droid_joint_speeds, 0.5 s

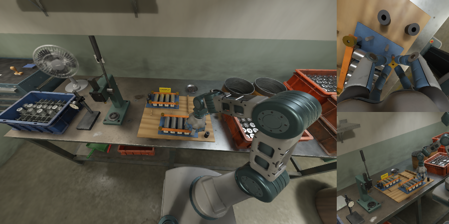R joints 69 -103 16 116 0 48 -130, 407 35 903, 1 0 -100, -96 28 -1, 19, tips 0 -18 156, 19 0 156, 0 19 157, -19 0 157. Torso joints 576. Base. Head 4 50. Camera 16 169 1543, 64 5 -77, 8 -100 0

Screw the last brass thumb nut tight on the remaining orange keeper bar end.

[0.00, 0.00, 0.00, 0.00, 0.00, 0.00, 0.52, 0.98, 0.000, -0.003, 0.001, 0.000, 0.000, 0.000, 0.000, -0.001, -0.002, 0.000, 0.000, 0.000, 0.000, 0.000, 0.000, 0.000, 0.00, 0.00]
